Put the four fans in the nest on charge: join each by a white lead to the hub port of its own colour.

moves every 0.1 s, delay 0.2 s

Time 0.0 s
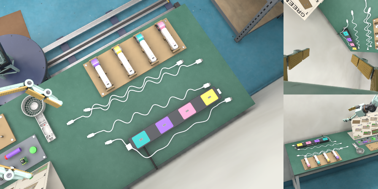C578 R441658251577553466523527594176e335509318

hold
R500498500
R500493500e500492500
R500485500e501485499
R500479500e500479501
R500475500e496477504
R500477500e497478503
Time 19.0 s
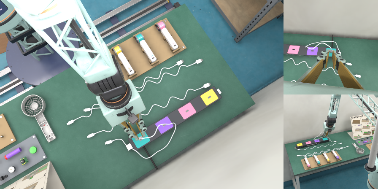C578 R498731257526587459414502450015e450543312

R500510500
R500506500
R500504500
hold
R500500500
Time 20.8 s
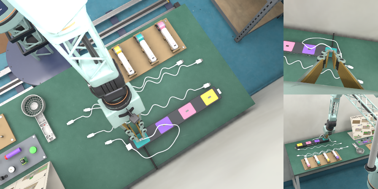C578 R499738257526587458415500447015e454550310

R500511500
R500513500
R500512500
R500508500
R500504500
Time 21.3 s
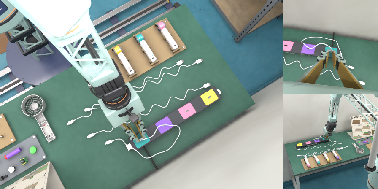C578 R499740257527585456415500447015e455553310

R500499500
R500498500
R500497500
hold
hold
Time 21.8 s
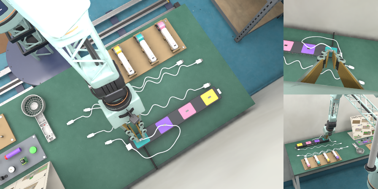C578 R498740257526587458415500447015e454552309

hold
hold
hold
R500498500
R500499500499501500515
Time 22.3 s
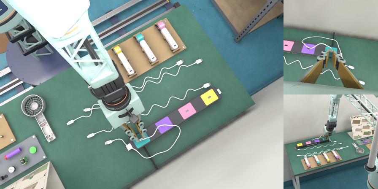C578 R499740257526587458415500447015e454551309

hold
hold
hold
R499500501
R498496503
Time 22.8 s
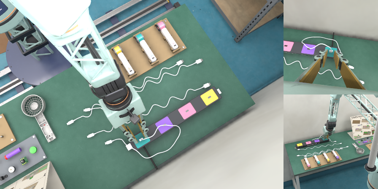C578 R499739257526587457415500448030e455551310

R497490505
R496485508
R496482509502502499500
R497479512504505499500
R500477515506508499500
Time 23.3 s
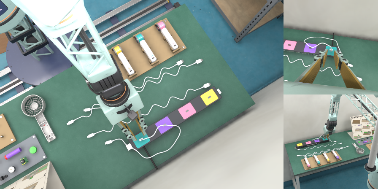C578 R497733260526587458414501449030e452545313

R507479519509510498500
R514484520510511497485
R520490520511511497500
R523493520512510496500
R524496518512510495500
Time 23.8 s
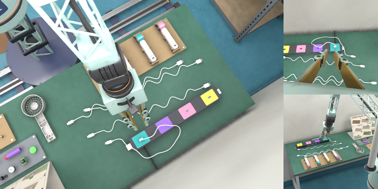C578 R502724270523591467407512466029e450535320

R524498517512510495500
R526497517513511494500
R526497516514511494500
R527496515514510494500
R527496515515510493500
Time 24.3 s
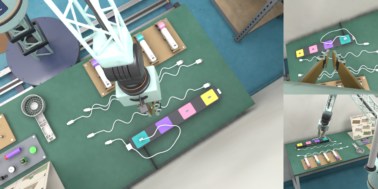C578 R514722280527595482404526491015e451535322

R527496514515510492500
R526496513514510492500
R525497513514510493500
R524497514515510492500
R523498513515510492500
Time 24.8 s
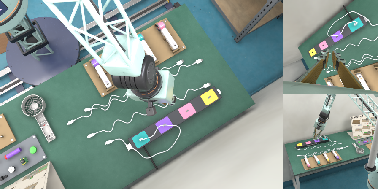C578 R528721289536593500408535519015e452538320

R522499513515510492500
R521499513515510492500
R521500513515509491500
R521501514515509491500
R521503514515510492500
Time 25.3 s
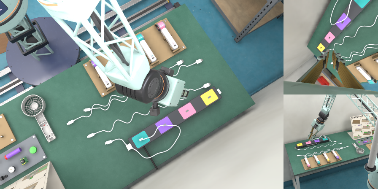C578 R540720297549586516419538546015e453543316

R520504513515510492500
R519507513515509492500
R516514511515510492500
R513520509515511493500
R508524505515511493500
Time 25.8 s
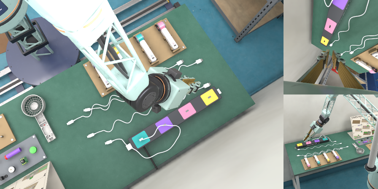C578 R551724304563573526435531570015e458554311

R504527502514511494500
R500528499514512494500
R499527499514513494500
R498523498513513494500
R498519499512513494500
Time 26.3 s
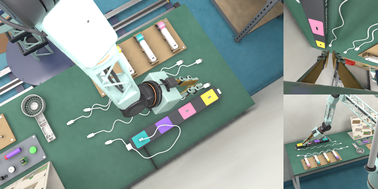C578 R553737305575559529455515588015e462574303

R498515500510512494500
R498512500508510495500
R499508499506507497500
R499506500503504498500
R500505500501502499500
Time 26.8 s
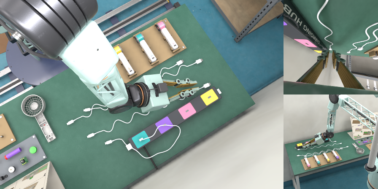C578 R553745305585548522474501597015e464588299

R500504500
hold
hold
hold
hold
hold
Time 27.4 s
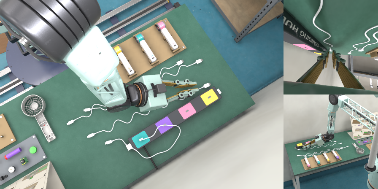C578 R553746305586547521476500597015e465590299

R500505501
R499510502
R499511501
R500508500
hold
R500502500
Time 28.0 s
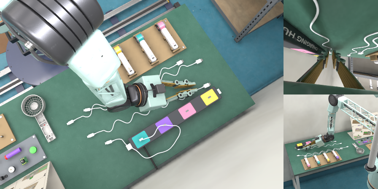C578 R552750305586547521476500597015e465594299

R500501500
R500501500500500500485
hold
hold
hold
hold
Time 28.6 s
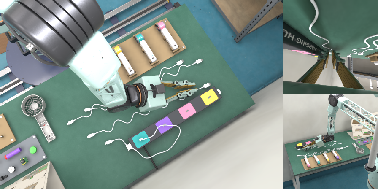C578 R552751305586547521476500597002e465595299

hold
R500500501
R498499504
R496498510
R493498516
R491499520
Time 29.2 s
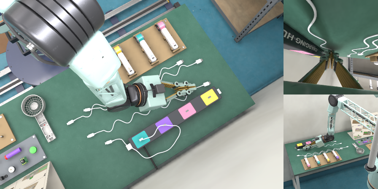C578 R552750306586547521476500597001e466594299

R491499521
R493500518
R495501512
R498501506500499500517
hold
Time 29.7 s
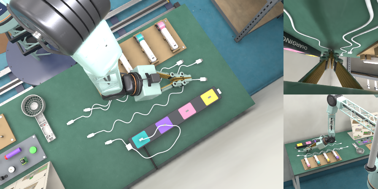C578 R547750316586547520477501597001e469593304

hold
hold
hold
hold
R500498500500500500516
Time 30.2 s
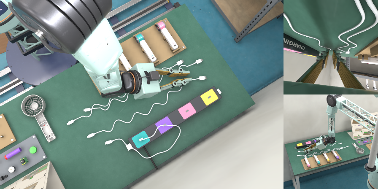C578 R547750317586547521476501597018e469593304

R500493500
R508491499500498500500
R523493497500493500500
R534496496500489501500
R536496495500489501500
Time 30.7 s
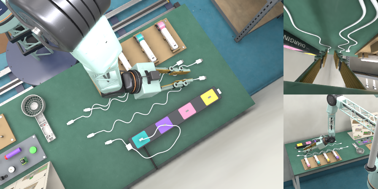C578 R550747317585547523473501596034e468591304

R527496496500492500500
R512499497500496500500
R502500499
R500500500
hold
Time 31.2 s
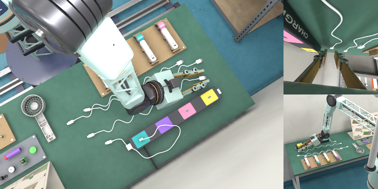C578 R563746315580547536459500591034e469592304

hold
hold
hold
R500501501500505500500
R499502502500510500500
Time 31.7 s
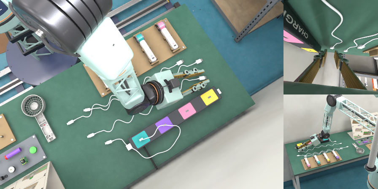C578 R563746315581547535460500592034e469592304

R498502504500511500500
R498502502500512500500
R498503502500512500500
R498503503500511500491
R499505502
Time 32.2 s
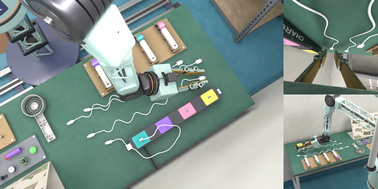C578 R562747316586547519479500598034e473591311

R500506501499502500500
R500508500
R500507500
R500504500
hold
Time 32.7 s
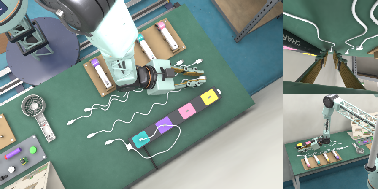C578 R562750317587547514484500599025e475593313

hold
R500502500500500500490
R500502500500500500490
R500502500500500501490
R500502499500500501477
hold
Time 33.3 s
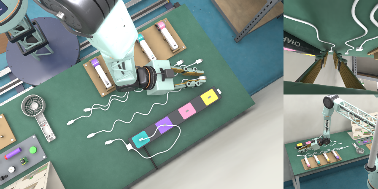C578 R562750317588546514484500599018e475594313

hold
R500500500
R500496500
R500491500498498501500
R501488499496496502500
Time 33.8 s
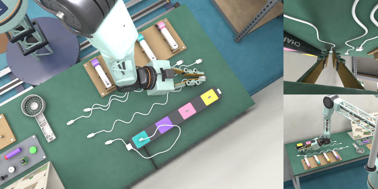C578 R562750317587547514484500599015e475593313

R501485498494493503500
R501482498492490504500
R501477498490488504500
R501474498489487504500
R500471498488488505500
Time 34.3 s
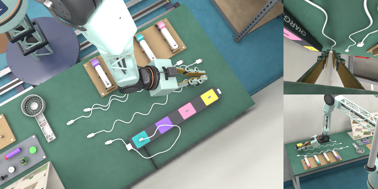C578 R562742316583552518473510596015e471580313

R498471497488488505500
R495472497487488505500
R492474495487488505500
R488478495487489506500
R483483492487489506500
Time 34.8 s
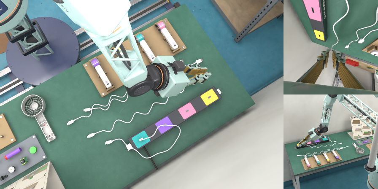C578 R561727315574563523450529582015e464560317

R481487491487489507500
R479491491487489507500
R479494491487490508500
R479496491487490508500
R480497491486489508500
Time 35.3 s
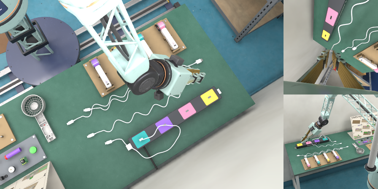C578 R551719310562576519431541560015e458545320

R480498491486489508500
R480499492487489508500
R480499492487490508500
R480499492486490508500
R481500492486489507500
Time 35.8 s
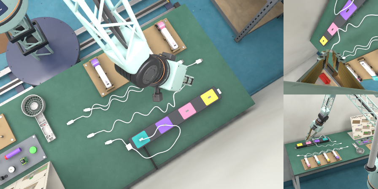C578 R540717305549587510416543533015e454537324

R481501491486489507500
R481502491487489508500
R481503491487489508500
R481504490486489508500
R481506488486489508500
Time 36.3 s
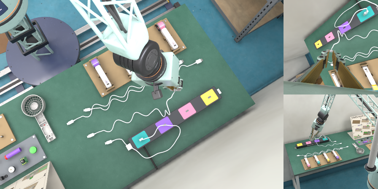C578 R530716299537593497407537503015e453532329

R482507488487489508500
R484510487487489507500
R483513488486489507500
R488513486486489506500
R488517487486490506500
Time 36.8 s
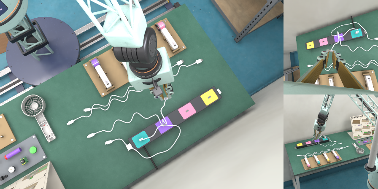C578 R521719291528594481406523475015e455532332

R488520487487489506500
R496520486487489505500
R499522486489491505500
R502522486491494504500
R506519483495497501500
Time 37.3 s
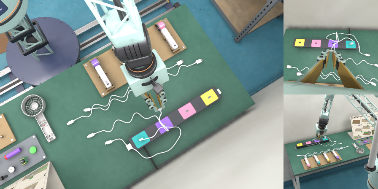C578 R517727283525590465413505451015e461541331

R510514480498499500500
R511509481
R508505487
R505502492
R503501495
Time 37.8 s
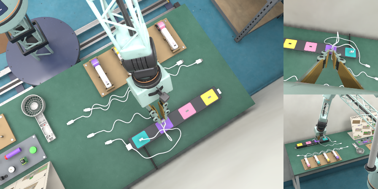C578 R521735273524589461415499448015e465550327

R502501498
hold
R500500500
hold
hold
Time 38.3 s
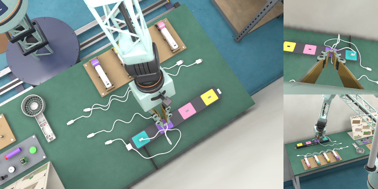C578 R522736271524588460415500448015e465551326

hold
R499502501
R498505501
R499505500
R500503500
R500502500
R501502499
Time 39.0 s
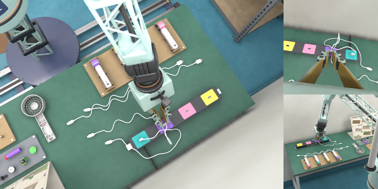C578 R522737271524588460415500448015e465552326

R501502499
R500502499
R500505500
R500508500
R500511500
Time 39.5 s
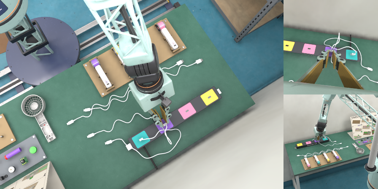C578 R522738271524588460415500448015e466553325

R500514500
R500514500
R499509500
R499503500
R499499500
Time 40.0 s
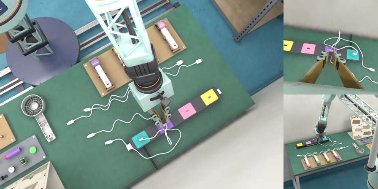C578 R522740271525588459415500448015e467555325

R499497500
R499496500
hold
hold
hold
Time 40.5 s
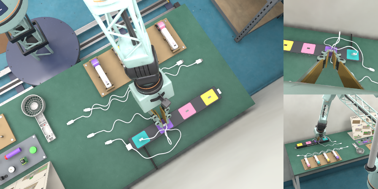C578 R522740271525589461415500447015e466554325

hold
hold
R500497500
R499498500499500500519
hold
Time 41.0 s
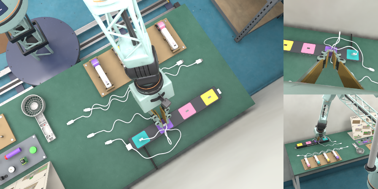C578 R522740271524589461415500447015e466554325

hold
R500499500
hold
hold
R499499501
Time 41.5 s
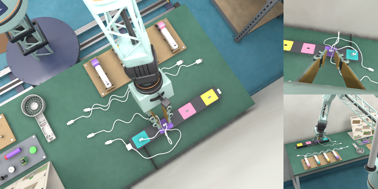C578 R522740271524588460415500447034e466554325

R498494503
R497489505
R496483508501501499500
R496481510503503499500
R497477514506506498500
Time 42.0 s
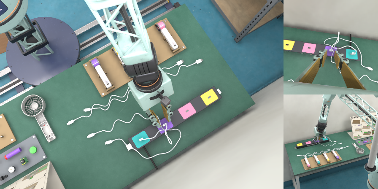C578 R521736273525588460415500447034e465550327

R499475518509508496500
R505479522512509495500
R510486525514510495500
R515491527515510495500
R517495527515510494500
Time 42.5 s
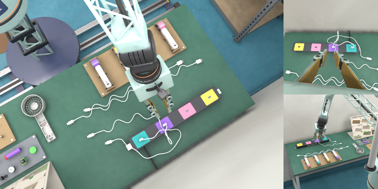C578 R522724282526592470409513460034e459538331

R519497526516510494500
R520497525516509494500
R520496525516509494500
R521497525516510494500
R521498524517510493500
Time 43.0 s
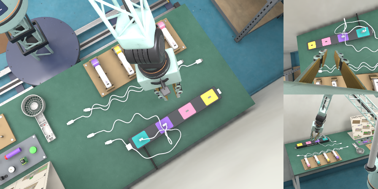C578 R530722297532594489406530485034e458536332

R521498524517509493500
R520497523517509493500
R520499524517509494500
R519499524517510494500
R518499524517510494500
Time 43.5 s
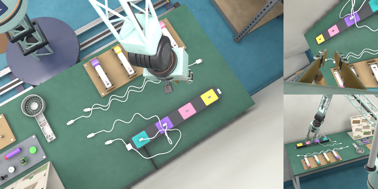C578 R541721311541591509409540513034e459540330

R518499524517509493500
R519500523517509493500
R519502523517509494500
R518503523517509494500
R517507522517509494500
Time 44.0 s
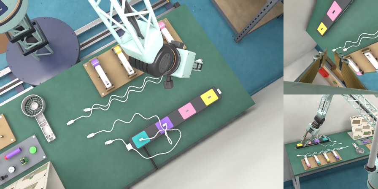C578 R551721324552581525418539542034e463546327

R516513520517509495500
R513520515517510495500
R508526510517510496500
R504530504517511496500
R502530500516512497500
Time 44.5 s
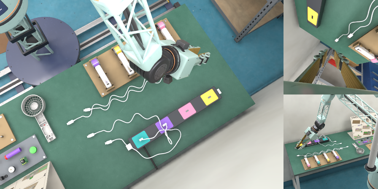C578 R559727335563568537431528567034e469562323

R500528499515512497500
R500524498515512496500
R499519498514512496500
R499514498511511496500
R499509499508508497500
